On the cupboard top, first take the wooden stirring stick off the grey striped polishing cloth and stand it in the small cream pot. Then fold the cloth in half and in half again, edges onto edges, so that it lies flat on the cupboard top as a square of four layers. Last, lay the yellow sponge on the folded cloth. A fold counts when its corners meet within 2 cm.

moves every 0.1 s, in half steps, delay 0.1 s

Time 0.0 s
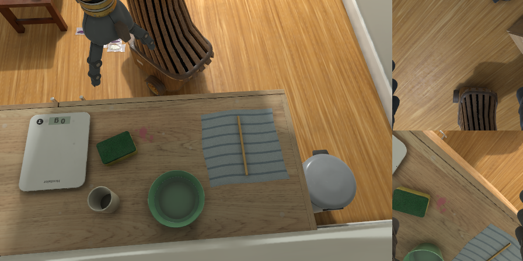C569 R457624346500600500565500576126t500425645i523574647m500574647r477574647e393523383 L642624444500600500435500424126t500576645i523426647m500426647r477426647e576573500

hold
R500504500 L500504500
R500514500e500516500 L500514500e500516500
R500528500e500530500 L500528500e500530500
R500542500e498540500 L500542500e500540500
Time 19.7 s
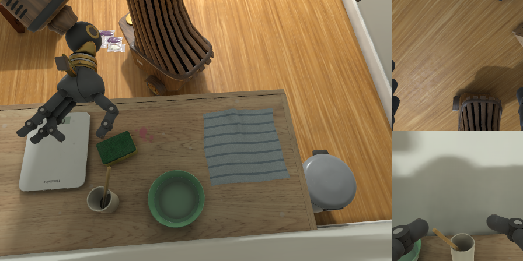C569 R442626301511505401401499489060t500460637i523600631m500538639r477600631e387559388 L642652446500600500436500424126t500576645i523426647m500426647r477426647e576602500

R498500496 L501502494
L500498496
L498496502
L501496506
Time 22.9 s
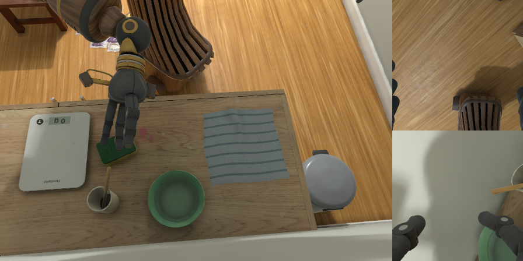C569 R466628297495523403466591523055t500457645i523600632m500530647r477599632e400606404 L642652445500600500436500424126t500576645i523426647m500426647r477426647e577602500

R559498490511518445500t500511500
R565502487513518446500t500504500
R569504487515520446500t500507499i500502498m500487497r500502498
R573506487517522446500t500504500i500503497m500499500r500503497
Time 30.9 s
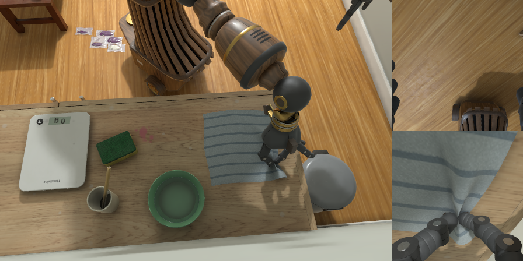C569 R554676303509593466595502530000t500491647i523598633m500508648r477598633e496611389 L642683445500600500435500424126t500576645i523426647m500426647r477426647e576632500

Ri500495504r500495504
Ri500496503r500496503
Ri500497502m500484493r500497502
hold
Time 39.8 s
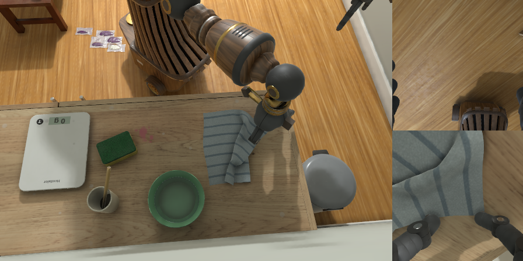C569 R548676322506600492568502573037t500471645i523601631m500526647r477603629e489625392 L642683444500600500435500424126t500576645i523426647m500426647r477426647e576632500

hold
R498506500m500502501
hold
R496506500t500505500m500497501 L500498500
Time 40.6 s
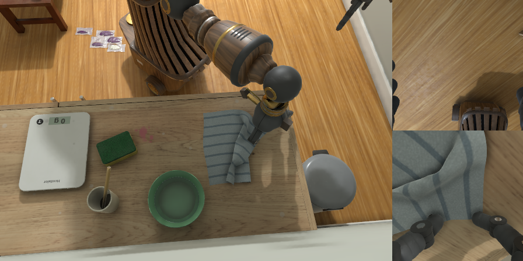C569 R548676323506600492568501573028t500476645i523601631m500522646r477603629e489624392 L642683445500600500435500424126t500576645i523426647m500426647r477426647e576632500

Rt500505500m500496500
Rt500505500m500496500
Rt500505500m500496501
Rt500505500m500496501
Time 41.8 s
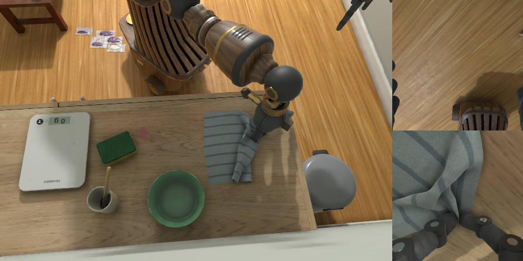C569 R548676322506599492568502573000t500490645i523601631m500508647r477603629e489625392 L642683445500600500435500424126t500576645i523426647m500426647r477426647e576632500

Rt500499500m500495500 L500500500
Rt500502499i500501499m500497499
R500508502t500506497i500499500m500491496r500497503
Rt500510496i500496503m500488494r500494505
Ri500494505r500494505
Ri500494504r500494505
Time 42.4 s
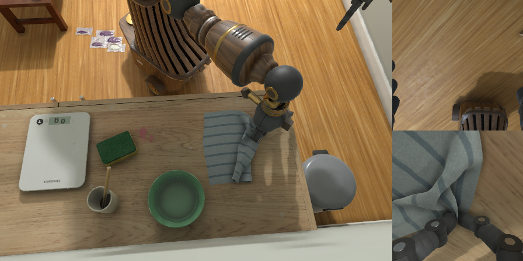C569 R548676322506599492568502573000t500490645i523596635m500507647r477599632e489625392 L642683445500600500435500424126t500576645i523426647m500426647r477426647e576632500

Ri500496503r500494505
R500506502i500497502r500494505
Ri500495503r500493505
Ri500497502r500496503
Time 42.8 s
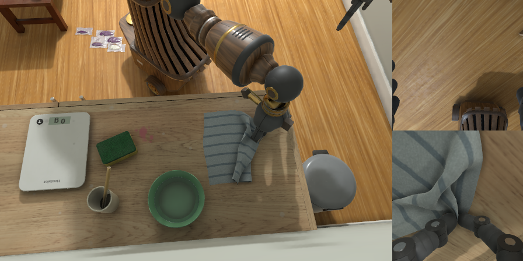C569 R548676322506599492568502573000t500490645i523591639m500507647r477592638e489625392 L642683444500600500435500424126t500576645i523426647m500426647r477426647e576632500

R496506500500502498500i500497502
R494502501495504488500i500496502r500499501
R488498503488508479500i500498501
R482492504481510470500i500498501
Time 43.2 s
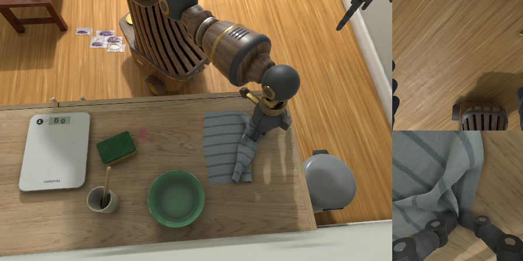C569 R547676323512599489570500572000t500491645i523585642m500508647r477589640e483632394 L642683445500600500435500424126t500576645i523426647m500426647r477426647e576632500

R477486506476512464500i500497501
R473482507474512458500
R469480507469514451500i500497501
R464476506464516445500i500496502
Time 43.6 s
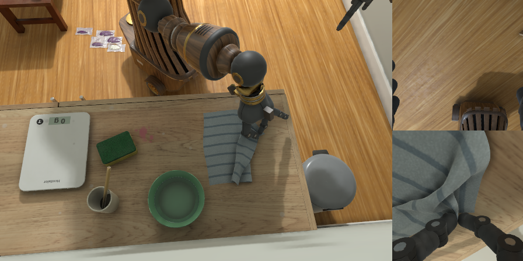C569 R543673323536588469575492566000t500491645i523582643m500508647r477589640e461648401 L642683445500600500436500424126t500576645i523426647m500426647r477426647e577632500

R460470506460516444500i500496502
R458464504459514448500
R458464502459512456500
R456470500462510464500 L500500500
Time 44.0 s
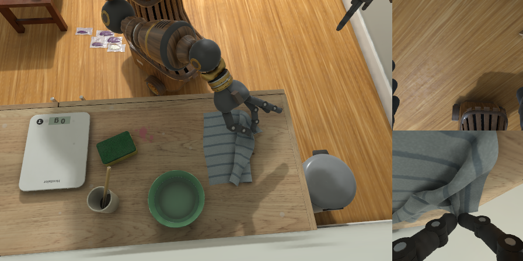C569 R535666323559556442577481561000t500491645i523578645m500508647r477589640e433654410 L642683444500600500435500424126t500576645i523426647m500426647r477426647e577632500

R454482501465512475500
R452498501475518488500 L500498500
R452516499496528502500 L500498498
R458524498513532511500
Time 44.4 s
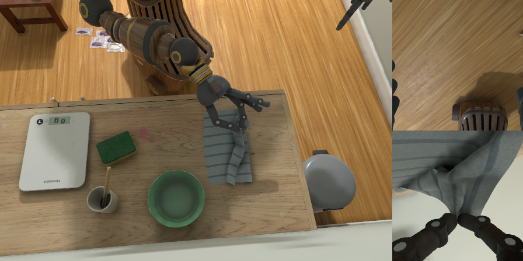C569 R525663323558534426581482555000t500491645i523578645m500508647r477589640e422656416 L642683445500600500435500424126t500576645i523426647m500426647r477426647e576632500

R476514500511520509500
hold
R498500500
hold
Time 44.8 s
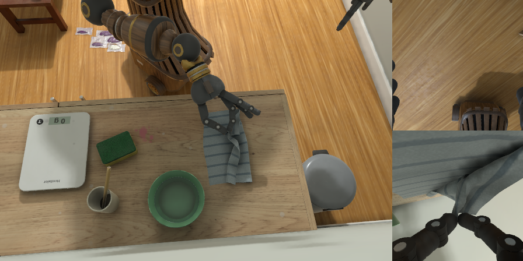C569 R520666323547541422588483544000t500491645i523578645m500508647r477589640e424656417 L642683444500600500435500424126t500576645i523426647m500426647r477426647e576632500

hold
hold
hold
R500498502 L498498502
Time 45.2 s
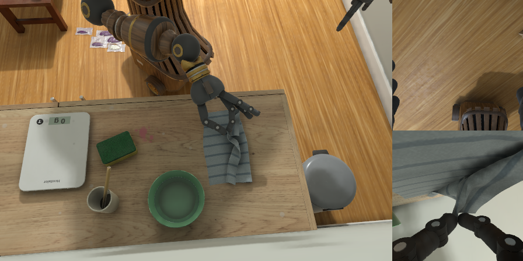C569 R520666323547542422588483544000t500491645i523578645m500508647r477589640e423656417 L642683444500600500435500424126t500576645i523426647m500426647r477426647e576632499

R504500502 L502500502
R506500499
L502500502
hold
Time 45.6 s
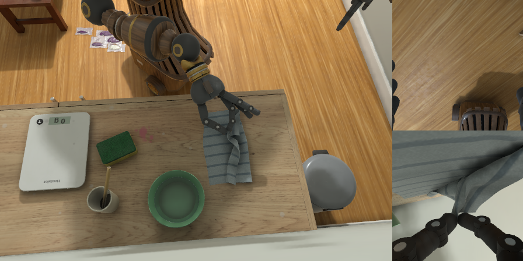C569 R521666323547542422588483544000t500491645i523578645m500508647r477589640e424657417 L642683444500600500436500424126t500576645i523426647m500426647r477426647e577632500

hold
R501502506507532507500
R503506510514562517500
R505504510514576519500
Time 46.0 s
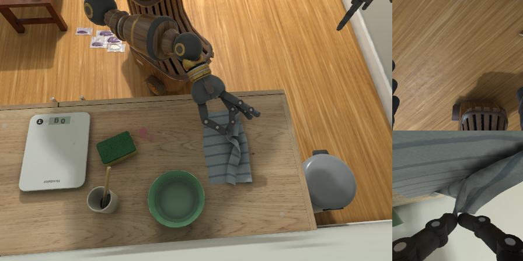C569 R520667323533546417594485529000t500491645i523578645m500507647r477589640e439661422 L642683444500600500435500424126t500576645i523426647m500426647r477426647e576632500

R503502510512582517500 L500500504
R498504504512582515500 L498498498
R493510493507578511500 L497498494
R490514485502566502500 L497500494
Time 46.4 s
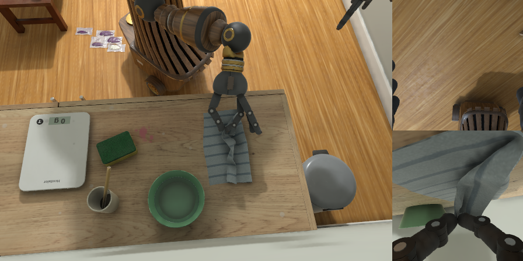C569 R520668324478555419596496472000t500490645i523578645m500507646r477589640e472658424 L642683445500600500435500424126t500576645i523426647m500426647r477426647e576632500

R486512485498522484500
R479506490493480471500
R469500507484456465500
R472490521478446462500 L494492503
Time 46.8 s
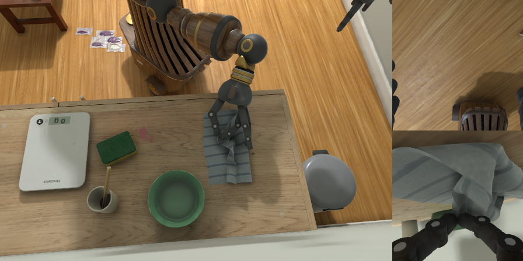C569 R516671321478556420592483464000t500490645i523578645m500507646r477589640e461661424 L642684444500600500435500424126t500576645i523426647m500426647r477426647e576632499

R483492530480460462500 L502498504
R487496529488484463500
R490506521496508464500
R487516511503528466500
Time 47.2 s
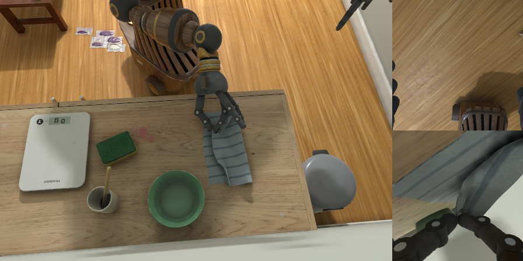C569 R512670327511546412588454487000t500491645i523578645m500507647r477589640e439664429 L642683444500600500435500424126t500576645i523426647m500426647r477426647e577632500

R486518503510534477500
R488516501516528494500 L498498502
R490508503512518503500 L496498504
L496496500
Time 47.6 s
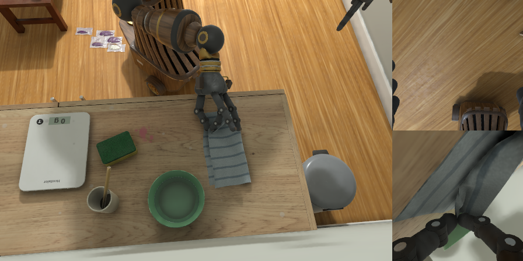C569 R510674328499552415577446466000t500491645i523578645m500507647r477589640e446664429 L642683445500600500436500423126t500576645i523426647m500426647r477426647e576633500

R496500498502502502500 L497498494
R498502498 L499500492
L502500496
R498498500
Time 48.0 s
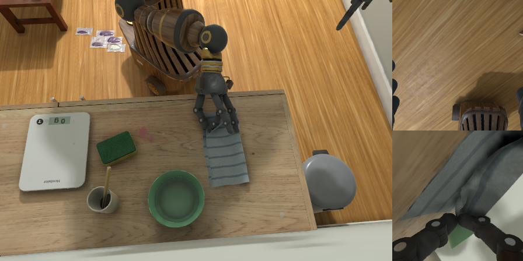C569 R509674328496554416576447463000t500491645i523578645m500507647r477589640e446664429 L642683444500600500435500424126t500576645i523426647m500426647r477426647e576632499

hold
hold
R504500502 L502500504
R506500501500500500500
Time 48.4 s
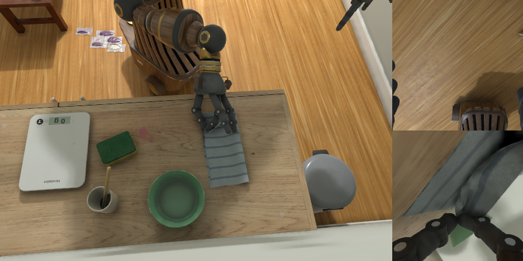C569 R508674328496554416576447463000t500491645i523578645m500507647r477589640e445664429 L641683444500600500435500424126t500576645i523426647m500426647r477426647e576632499

R504498502507508493500
R500496500519518484500
R496494498530528477500
R496494498539536470500
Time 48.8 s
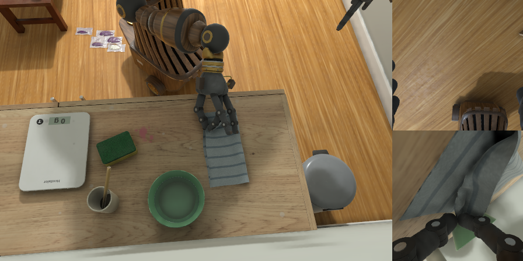C569 R509674328494561421568445452000t500491645i523578645m500507647r477589640e449662423 L642683445500600500436500424126t500576645i523426647m500426647r477426647e576632500

R498496500541542466500
R498496500541546466500
R498494500535542468500
R498494500527536473500
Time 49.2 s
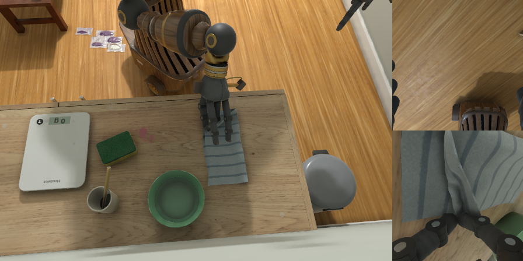C569 R509674329491584446534452419000t500491645i523578645m500507646r477589640e452655409 L642683444500600500435500424126t500576645i523426647m500426647r477426647e576632500

R498498500519522484500
R498498500507508493500 L500500502
hold
hold
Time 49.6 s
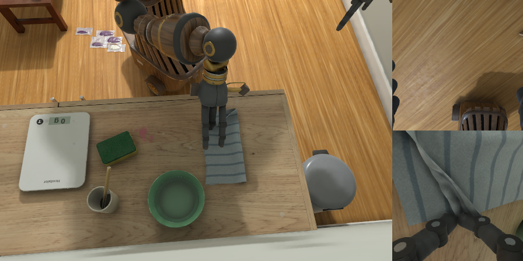C569 R508673329493590456518458411000t500491645i523578645m500507646r477589640e451653406 L642683445500600500435500424126t500576645i523426647m500426647r477426647e576632500

hold
hold
R500500498
R498500498
R498500498
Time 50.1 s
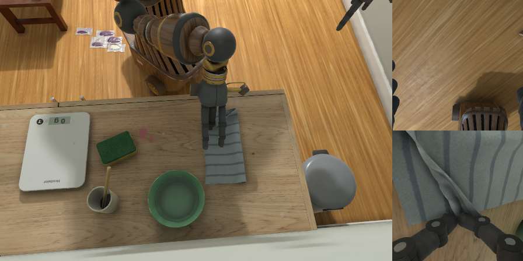C569 R508673329493590456518458411000t500491645i523578645m500507646r477589640e451653405 L642683445500600500435500424126t500576645i523426647m500426647r477426647e576632500

hold
hold
R500496500
R500494502t500505497i500503498m500493496r500502498
R496492504t500492499i500513492m500507499r500506495
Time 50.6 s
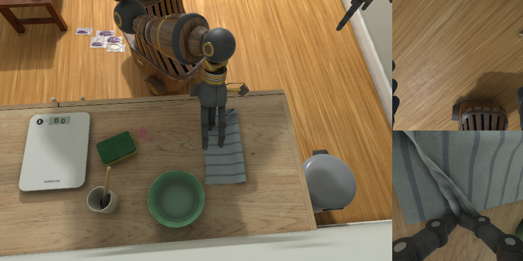C569 R508673328493590456518458411000t500490645i523578645m500507646r477589640e451652405 L642683445500600500435500424126t500576645i523426647m500426647r477426647e576632500

R493494507t500481500i500520488m500519500r500511492 L498498500
R491494509t500478500i500517489m500522501r500511491
R491494509i500511492r500509493
R491494509t500491500i500507494
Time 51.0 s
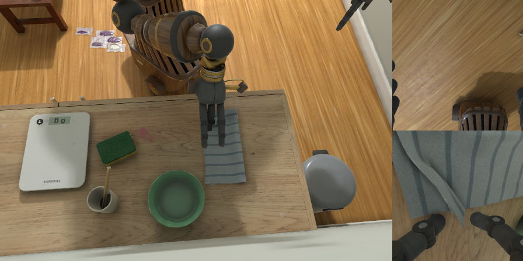C569 R507672330493590456518458411037t500472645i523598633m500527647r477600631e449653405 L642683445500600500435500424126t500576645i523426647m500426647r477426647e576632500

R491492509i500505496
R489478507
R488460503500500498500
R495446490504500498500
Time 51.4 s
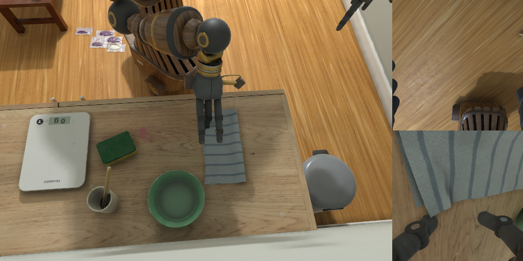C569 R504667331494589456518457411043t500469645i523603629m500530647r477603629e446652404 L642683445500600500435500424126t500576645i523426647m500426647r477426647e576632500

R506446475512500499500
R526468457520502502500
R543494443526502503500 L502500500
R547506443531500505500
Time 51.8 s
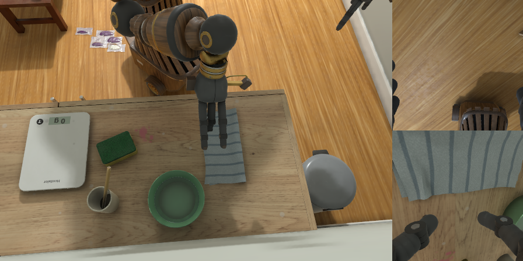C569 R509660323493595469517470406043t500469645i523603629m500530647r477603629e457643394 L642683445500600500435500424126t500576645i523426647m500426647r477426647e576632500

R541504452529500505500
R538500458526498503500
R533496467526498503500
R530494475524496504500
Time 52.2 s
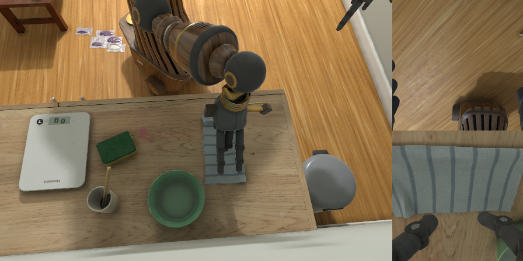C569 R518661314489599491518493402043t500469645i523603629m500530647r477603629e475627386 L642683445500600500435500424126t500576645i523426647m500426647r477426647e576632500

R520494484516496502500
R511494491510498501500
R504496498
hold
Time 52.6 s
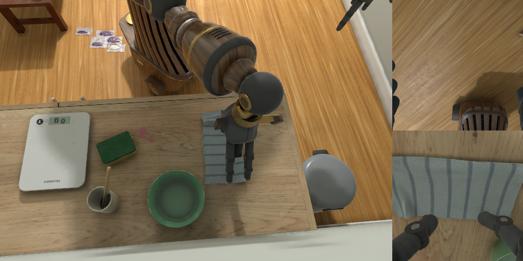C569 R521660312488599500520502402043t500469645i523603629m500530647r477603629e481616382 L642683445500600500435500424126t500576645i523426647m500426647r477426647e576632500

hold
hold
R501502494500490498500t500503499m500496499
R501502490500478498500t500507499i500496503m500490498r500498502
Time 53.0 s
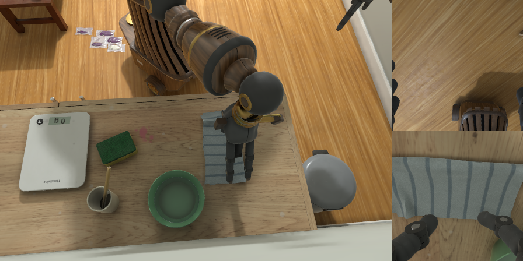C569 R521660311489599499523502403042t500469645i523603629m500529647r477603629e481616382 L642683445500600500435500424126t500576645i523426647m500426647r477426647e576632500

R500502484498466498500t500503499i500499500m500496499r500499500
R502504478498454498500t500499501i500501499m500502501
R503506474498444498500r500502498
R505506471496440498500t500498501r500502498
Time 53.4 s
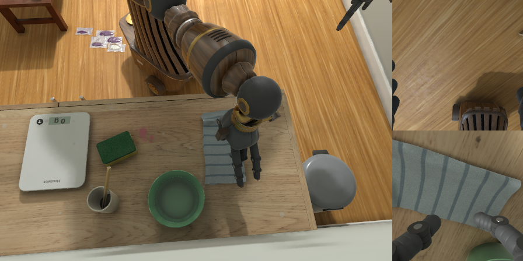C569 R522661307491599495554501416038t500471645i523602629m500527647r477599632e481614381 L642683445500600500435500424126t500576645i523426647m500426647r477426647e576632500

R505504469494440499500t500499500
R503504470494438499500r500504496
R503506470494438501500r500504496
R503506472492438503500
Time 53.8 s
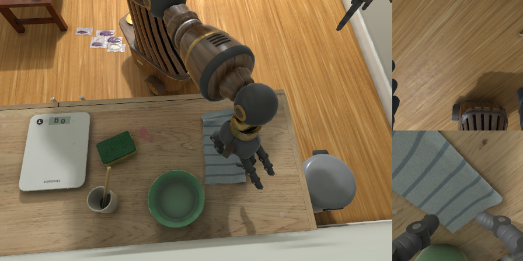C569 R523663300496599488586498449040t500470645i523603629m500528647r477599633e481612380 L642683445500600500435500424126t500576645i523426647m500426647r477426647e576632500

R503504472490438505500
R503506472490440505500
R503504474492446505500
R502504478492454505500
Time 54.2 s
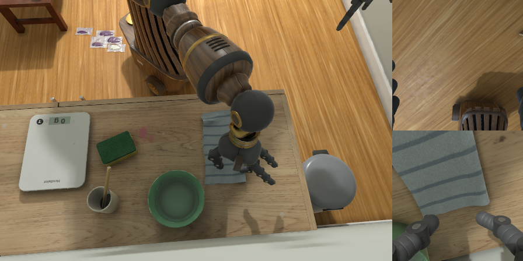C569 R524664293499598480600499491040t500470645i523603629m500528647r477599633e481609379 L642683445500600500435500424126t500576645i523426647m500426647r477426647e576632500

R500500484492464505500
R501500490494476503500
R502500496498488500500
R500500500
